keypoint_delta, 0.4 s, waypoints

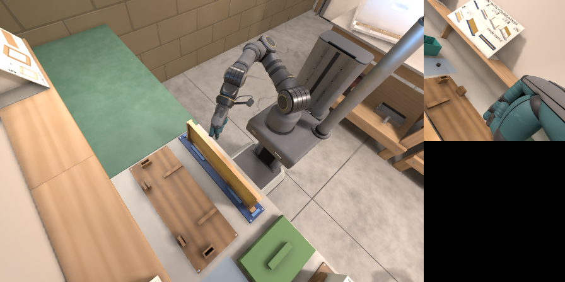R 56 612 368, -4 95 -31, -52 -28 -80, 0, tips 18 37 68, 15 40 104, 5 37 62. Base. Camera 892, 5 87 50, 100 -6 0

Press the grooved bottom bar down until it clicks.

R495493504502500498500500498t500501502i500503501m500500501 B500500500
